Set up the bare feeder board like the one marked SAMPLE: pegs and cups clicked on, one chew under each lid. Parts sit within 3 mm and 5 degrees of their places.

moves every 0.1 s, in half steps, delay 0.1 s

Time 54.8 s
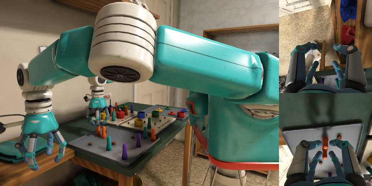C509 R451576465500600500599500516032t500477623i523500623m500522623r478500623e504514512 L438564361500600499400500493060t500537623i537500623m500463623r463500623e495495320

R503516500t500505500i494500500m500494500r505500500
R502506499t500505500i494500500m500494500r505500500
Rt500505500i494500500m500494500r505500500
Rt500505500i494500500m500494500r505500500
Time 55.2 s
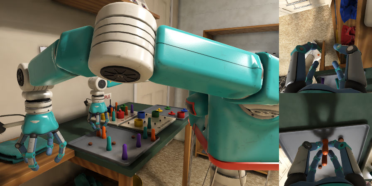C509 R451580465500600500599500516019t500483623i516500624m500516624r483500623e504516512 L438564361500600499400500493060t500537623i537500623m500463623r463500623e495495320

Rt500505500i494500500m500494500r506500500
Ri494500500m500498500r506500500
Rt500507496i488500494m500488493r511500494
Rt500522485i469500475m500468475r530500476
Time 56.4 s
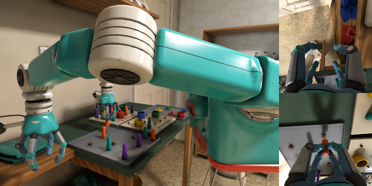C509 R463570481500600500598500522009t500489622i511500623m500511623r489500622e515508530 L438564361500600499400500493060t500537623i537500623m500463623r463500623e495495320

R565476586500488500500
R565476586500488500500
R565476586502488499500
R565478586502490499500
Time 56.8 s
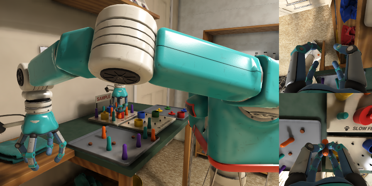C509 R476565499500600500595500531009t500489622i511500623m500511623r489500622e532504546 L438564361500600499400500493060t500537623i537500623m500463623r463500623e495495320

R565480586499490498500e591472551
R567482588499488498500
R567484588500488500500
R567488588500488500500
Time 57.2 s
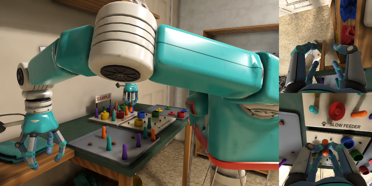C509 R489562516500600499593500537009t500489622i511500623m500511623r489500622e547499553 L438564361500600499400500493060t500537623i537500623m500463623r463500623e495494320

R565490586502488499500
R567496588502490499500
R565502586500490500500
R556510576500488500500
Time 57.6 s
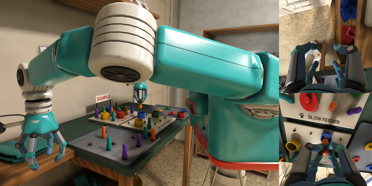C509 R505561536500600500589500546009t500489622i511500623m500511623r489500622e572493558 L438564361500600499400500493060t500537623i537500623m500463623r463500623e495495320

R546516561500488500500
R531522539500492500500
R517524523500494500500
R505518509
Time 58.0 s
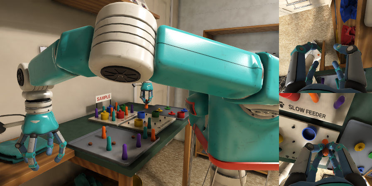C509 R511566546500600499586500552009t500489622i511500623m500511623r489500622e580491557 L438564361500600499400500493060t500537623i537500623m500463623r463500623e495495320

R503508503502498499500
R502500499
hold
hold
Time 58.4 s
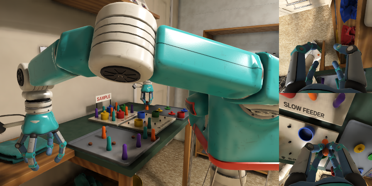C509 R512567546501600500585499552009t500489622i511500623m500511623r489500622e579491558 L438564361500600499400500493060t500537623i537500623m500463623r463500623e495495320

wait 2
R500508503501500502500
R500518506503500503500
R500524506504500502500
R501524502504500502500
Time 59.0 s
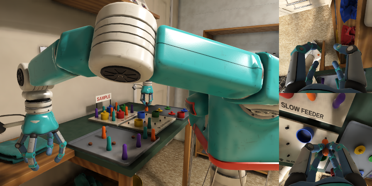C509 R511571547499600502585500553009t500489622i511500623m500511623r489500622e578492558 L438564361500600499400500493060t500537623i537500623m500463623r463500623e495495320

R503518500504500502500
R503514500
R502514499
R500516500
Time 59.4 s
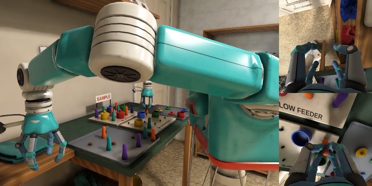C509 R511575547499600503585499553009t500489622i511500623m500511623r489500622e577493558 L438564361500600499400500493060t500537623i537500623m500463623r463500623e495495320

R500516500
R502520499
R501524502
R501522502
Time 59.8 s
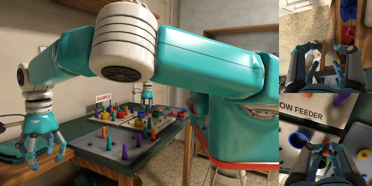C509 R511577547498600504585499552008t500489621i511500622m500511622r489500622e576494558 L438564361500600500400500493060t500537623i537500623m500463623r463500623e495495320

hold
hold
R500504500
R500492500
R500490500
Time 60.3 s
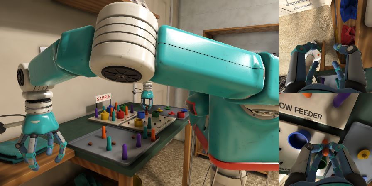C509 R511577547499600504585499552009t500489621i511500623m500511622r489500622e577494558 L438565361500600499400500493060t500537623i537500623m500463623r463500623e495495320

hold
hold
hold
Rt500527479i463500464m500462464r537500466
R502494499t500510494i484500491m500484491r515500491
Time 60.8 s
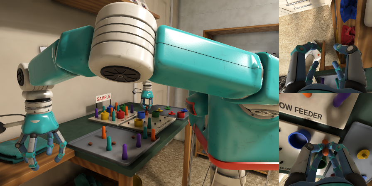C509 R511577547499600503585499553009t500489622i511500623m500511622r489500622e577494558 L438564361500600499400500493060t500537623i537500623m500463623r463500623e495495320

Rt500499500i501500500m500501500r499500500 L502498499
Rt500498500i502500500m500502500r498500500
R500494500t500497500i502500500m500503500r498500500
R502490499t500497499i503500499m500503499r497500499
R502474499t500491500i510500499m500509499r492500499
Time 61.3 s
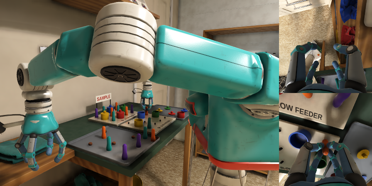C509 R511576547499600503585499553015t500486622i514500623m500514623r486500623e577493558 L438564361500600499400500493060t500537623i537500623m500463623r463500623e495495320

R502456496t500493501i509500500r492500500
R502440475499504498500m500507500
R501432449499506498500t500498501m500503501
R499444422500510500500
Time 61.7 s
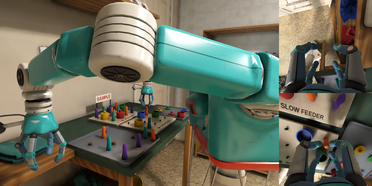C509 R511568545499600503586499552030t500478623i522500623m500522622r479500622e579492558 L438564361500600499400500493060t500537623i537500623m500463623r463500623e495495320

R498462402498512501500
R498480392497512500500r500500501
R496492390497510500500e435512497
R498500389499510498500
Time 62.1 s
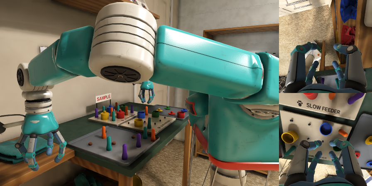C509 R510560523499600502590500544032t500478623i523500623m500523623r477500623e570493558 L438564361500600499400500493060t500537623i537500623m500463623r463500623e495495320

R498504389500512500500
R498512389497514500500
R498514389497512500500
R499516391497512500500
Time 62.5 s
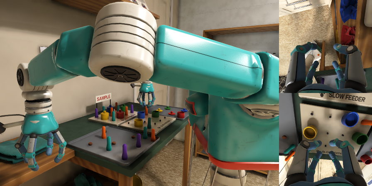C509 R509561502499600502593500537032t500478623i523500623m500523623r478500623e555496556 L438564361500600499400500493060t500537623i537500623m500463623r463500623e495495320

R498518392498512501500e392526450
R498520392498512501500e393524439
R499522393499512498500e397528428
R499520406499512498500e414530429
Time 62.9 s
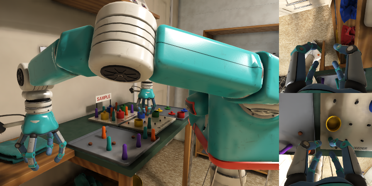C509 R508566479499600501596500530032t500478623i523500623m500523623r478500623e532502546 L438564361500600499400500493060t500537623i537500623m500463623r463500623e495495320

R499516422498512501500e434522438
R501512442498510501500
R500506460498508501500
R500504482
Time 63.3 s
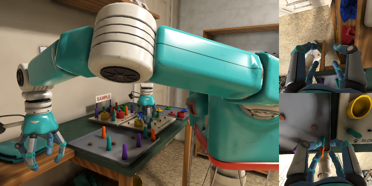C509 R508570461500600501598500521032t500478623i523500623m500523623r478500623e515507531 L438564361500600499400500493060t500537623i537500623m500463623r463500623e495495320

R500504494
hold
hold
hold
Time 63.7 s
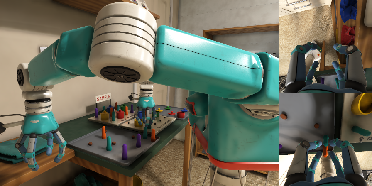C509 R507571459500600500598500520032t500478623i523500623m500523623r478500623e515508530 L438564361500600499400500493060t500537623i537500623m500463623r463500623e495495320

R503508503
R503520503499500498500
R503530503
R501534502t500504500i496500500m500496500r505500500
